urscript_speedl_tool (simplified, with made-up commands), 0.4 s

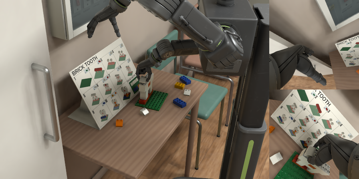R 46 911 1481, 0 100 -1, -92 0 38, 17, tips 12 19 104, 13 59 105, 5 38 56, -8 35 49, -18 34 45. L -106 540 1186, 0 100 0, 100 0 -9, 81, tips 13 10 103, 18 -89 104, 3 -90 105, -11 -90 102, -24 -88 86. Base. Camera 1058, 0 55 84, 100 0 0

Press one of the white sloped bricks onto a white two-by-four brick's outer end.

right: speedl(in_tool([0.001, 0.000, 0.002, 0.00, 0.00, 0.00]), a=5)
right: rq_move(248)
right: set_thumb([0.000, 0.000, 0.000])
right: set_index([0.000, 0.000, 0.000])
right: set_middle([0.000, 0.000, 0.000])
right: set_ring([0.001, 0.001, 0.004])
right: set_little([0.000, 0.000, 0.000])
left: speedl(in_tool([0.000, 0.000, 0.000, 0.00, 0.00, 0.00]), a=5)
left: rq_move(0)
left: set_thumb([0.000, 0.000, 0.000])
left: set_index([0.000, 0.000, 0.000])
left: set_middle([0.000, 0.000, 0.000])
left: set_ring([0.000, 0.000, 0.000])
left: set_little([0.000, 0.000, 0.000])
set_base([0.000, 0.000, 0.000])
